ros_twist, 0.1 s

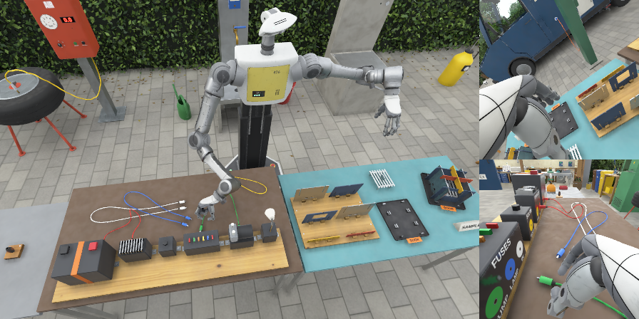R 640 -402 851, 52 -14 -84, -28 -96 -2, 11, tips 17 31 122, 18 71 123, 7 47 80, -11 44 71. L 441 511 1243, 0 0 -100, -100 0 0, 104, tips 9 10 133, 25 -112 135, 6 -113 135, -11 -113 131. Base. Camera 1230 -309 2114, -61 9 -79, 14 99 1

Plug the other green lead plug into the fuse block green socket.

right_twist: {linear: {x: -0.011, y: -0.049, z: -0.048}, angular: {x: 0.00, y: 0.00, z: 0.00}}
right_gripper: {position: 0.012}
right_thumb: {thumb_x: 0.000, thumb_y: 0.000, thumb_z: 0.000}
right_index: {index_x: 0.000, index_y: 0.000, index_z: 0.000}
right_middle: {middle_x: 0.000, middle_y: 0.000, middle_z: 0.000}
right_ring: {ring_x: 0.000, ring_y: 0.000, ring_z: 0.000}
left_twist: {linear: {x: 0.000, y: 0.000, z: 0.000}, angular: {x: 0.00, y: 0.00, z: 0.00}}
left_gripper: {position: 0.104}
left_thumb: {thumb_x: 0.000, thumb_y: 0.000, thumb_z: 0.000}
left_index: {index_x: 0.000, index_y: 0.000, index_z: 0.000}
left_middle: {middle_x: 0.000, middle_y: 0.000, middle_z: 0.000}
left_ring: {ring_x: 0.000, ring_y: 0.000, ring_z: 0.000}
cmd_vel: {linear: {x: 0.000, y: 0.000}, angular: {z: 0.00}}
